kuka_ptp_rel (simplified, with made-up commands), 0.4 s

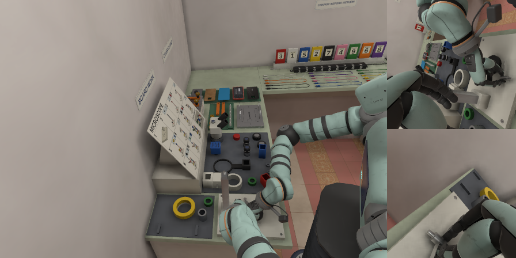R joints 71 14 -74 104 59 -102 106, 404 118 835, 0 0 -100, 90 43 0, 0, tips 13 30 105, 14 50 106, 6 36 55. L joints 124 96 -121 129 131 -33 -53, 428 220 1003, 36 -1 -93, -4 100 -3, 40, tips 13 -13 104, 17 -66 106, 4 -66 105. Torso joints 221. Base. Camera 275 596 1681, 42 -66 -62, -88 -45 -12

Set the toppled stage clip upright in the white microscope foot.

R: PTP_REL {A1 -0.20, A2 -0.53, A3 -0.12, A4 0.05, A5 -0.08, A6 -1.35, A7 1.62}
R: GRIP(0.0)
L: GRIP(40.1)
